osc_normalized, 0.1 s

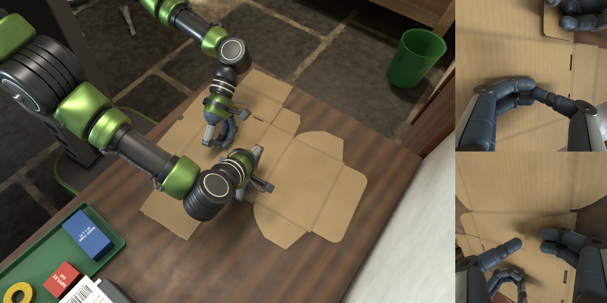R 655 -30 18, 6 43 -90, 3 -90 -43, 25, tips 0 -22 130, 12 21 131, -12 20 131. L 545 3 8, 26 -36 -90, -11 -93 35, 0, tips 0 8 127, 12 -3 130, -12 -1 125. Base. Camera 799 -376 745, -27 44 -86, 85 53 1

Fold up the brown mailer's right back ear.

[0.003, -0.024, 0.045, 0.000, 0.000, 0.000, 0.54, 0.000, 0.000, 0.000, 0.000, 0.000, 0.000, 0.000, 0.000, 0.000, 0.002, 0.000, -0.001, 0.000, 0.000, 0.000, 1.00, 0.000, 0.000, 0.000, 0.000, 0.000, 0.000, 0.000, 0.000, 0.000, 0.000, 0.000, 0.000]
